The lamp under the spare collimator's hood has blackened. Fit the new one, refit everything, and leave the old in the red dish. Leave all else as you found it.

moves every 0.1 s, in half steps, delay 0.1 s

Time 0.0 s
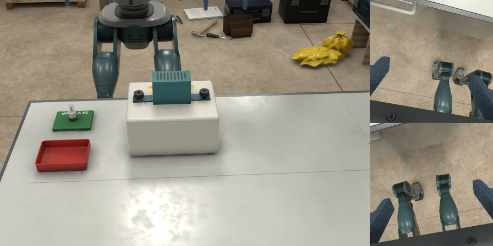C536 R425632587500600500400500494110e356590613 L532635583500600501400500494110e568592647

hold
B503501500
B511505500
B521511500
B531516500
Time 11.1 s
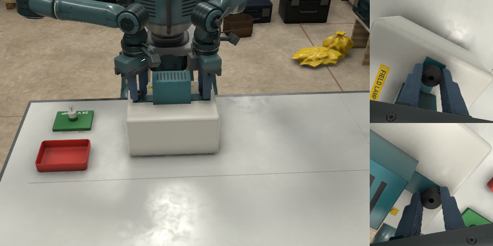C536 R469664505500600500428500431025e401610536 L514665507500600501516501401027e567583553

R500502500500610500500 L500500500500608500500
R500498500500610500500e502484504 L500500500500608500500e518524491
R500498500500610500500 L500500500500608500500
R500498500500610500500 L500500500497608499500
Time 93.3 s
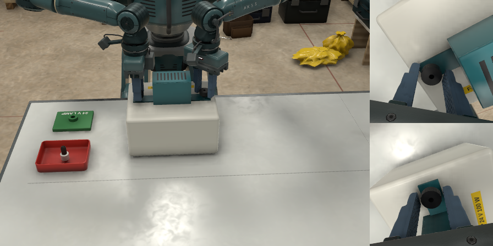C536 R469663505500600500485500599033e402606537 L514665507500600500411500545033e576601548

R500500500500390500500 L500500500501390502500
R501500502500392500500 L498498501500392500500
R500500500500394500500 L500500500500394500500e491480504
R500500500500390500500 L500500500501390502500
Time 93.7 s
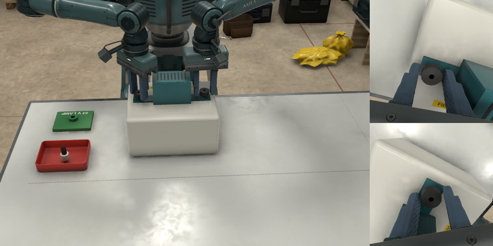C536 R469663505500600500417500556033e402609536 L514665507500600500406500465033e575596549

R498500501500390500500e499506498 L500500500501390502500e490478507
R500500500500390500500 L500500500500390500500
R500500500500392500500 L500500500500392500500
R500500500500392500500 L500500500501392502500e488476508
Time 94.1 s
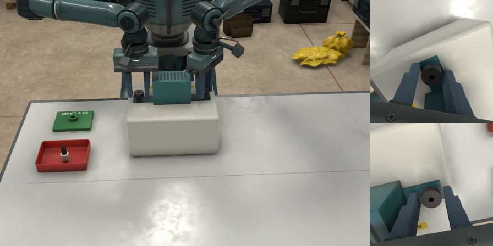C536 R469663505500600500403500476033e401611536 L514665507500600500464500407033e573592550

R500500500500392500500 L500500500501392502500
R500500500500406500486 L500498500500406500486
R500500500500484500500 L500500500500484500500
R500500500500564500500e501488502 L500500500500564500500e507512497
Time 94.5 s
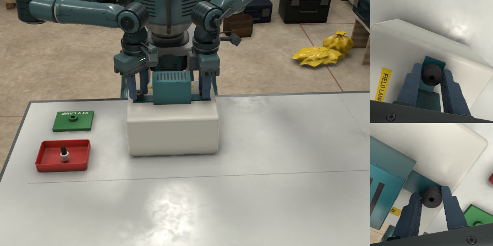C536 R469663505500600500428500430025e401613535 L514664507500600500516500401025e571589551

R500500500500602500500 L500500500500602500500
R500500500500608500500 L500500500499610498500
R500500500500608500492 L500500500499610498492e513522494
R500500500500610500500 L501500502500608500500
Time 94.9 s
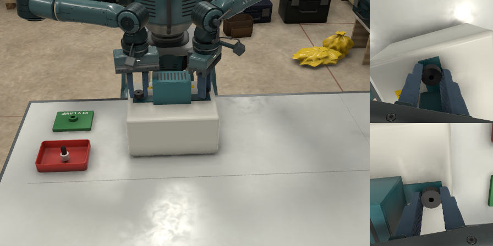C536 R469663505500600500400500502025e401611536 L514665507500600500440500420025e574594550

R500500500500610500500e502486504 L501500502500608500500e508518494
R500500500500610500500 L501500502500610500500
R500500500500608500500 L501500502500610500500
R500500500500608500500 L501500502499608498500e507516497
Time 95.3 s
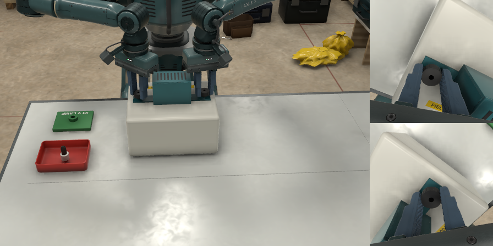C536 R469663505500600500434500575025e401608536 L514665507500600500400500490025e576599549

R500500500500610500500 L501500502500608500500
R500500500500610500500e502482504 L501500502500610500500e505514497
R500500500500610500500 L501500502499610498500
R500500500500610500500 L501500502499610498500
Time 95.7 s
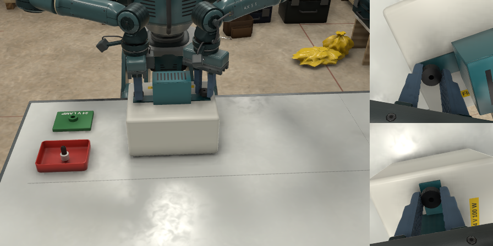C536 R469663505500600500511500599025e402605537 L514665507500600500425500566025e577602548

R500500500500608500500 L501500502499610498500e503514496
R500500500500608500500e503482505 L501500502499608498500
R500500500500610500500 L501500502499610498500
R500500500500610500500 L501500502499610498500e504512498
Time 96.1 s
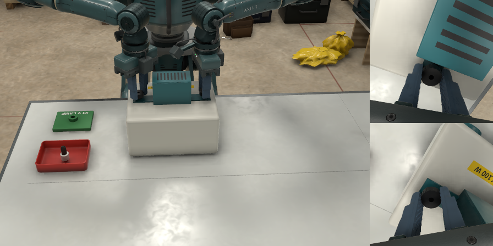C536 R469664505500600500581500559025e403602538 L514665507500600500499500600025e577606547

R500500500500610500500 L501500502499610498500
R500500500500608500500e505480506 L501500502497608499500
R500500500500608500500 L501500502498608501500
R500500500500610500500 L501500502500610500500e501510497
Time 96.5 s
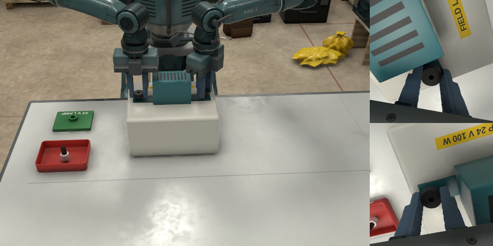C536 R469664505500600500598500480025e404598539 L514665507500600500573500568025e578609546

R500500500500608500500 L500500500500608500500
R500500500500608500500 L500500500500608500500e502508499
R500500500498610501500 L501500502498610501500
R500500500498608501500e511474508 L501500502498608501500
